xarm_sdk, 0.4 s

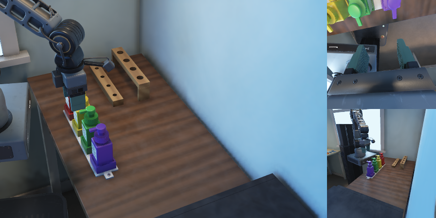R 332 -122 1009, 1 0 -100, 25 -97 1, 60. Base. Camera 345 -1092 1728, 19 76 -62, 98 -20 5
arm.set_servo_cartesian([332.1, -121.9, 1008.7, 179.7, -0.7, 14.2])
arm.set_gripper_position(539)
base.move(0.0, 0.0, 0.0)

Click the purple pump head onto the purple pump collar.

arm.set_servo_cartesian([328.8, -120.9, 1010.9, 179.9, -0.5, 14.2])
base.move(0.1, 0.0, 0.0)
